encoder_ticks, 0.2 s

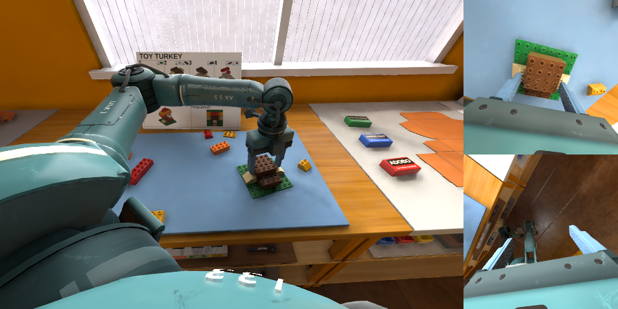R joints -9 130 33 104 -47 97 -149, 359 -319 300, 0 0 -100, 0 -100 0, 110. L joints 93 48 -92 108 -88 89 117, 439 196 57, 0 -1 -100, 84 -54 0, 75. Torso joints 261. Base. Head 38 41. Camera 96 52 417, 59 46 -66, 61 -79 0
1945,3522,2423,3226,1515,3156,358,110,3108,2597,999,3278,1049,3061,3384,75,261,0,0,2048,2478,2517

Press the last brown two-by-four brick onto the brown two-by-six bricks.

1945,3522,2423,3226,1515,3155,358,110,3131,2606,1014,3282,1074,3093,3380,77,261,0,0,2048,2478,2517
